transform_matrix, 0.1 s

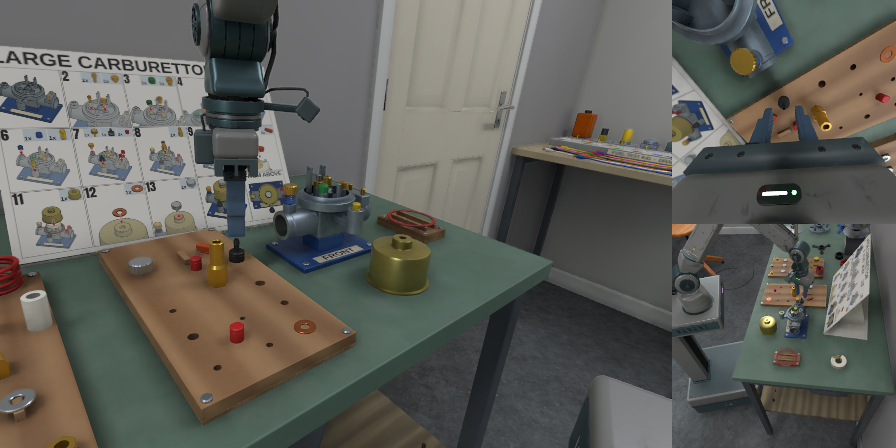R 581 -108 55, 0 0 -100, -73 68 0, 31. Camera 236 237 243, 46 -81 -36, -85 -52 7
matrix: -0.685 -0.729 0.000 0.581 -0.729 0.685 0.001 -0.108 -0.001 0.001 -1.000 0.055; gripper: 0.031

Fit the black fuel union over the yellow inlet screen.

matrix: -0.685 -0.729 0.000 0.581 -0.729 0.685 0.001 -0.108 -0.001 0.001 -1.000 0.053
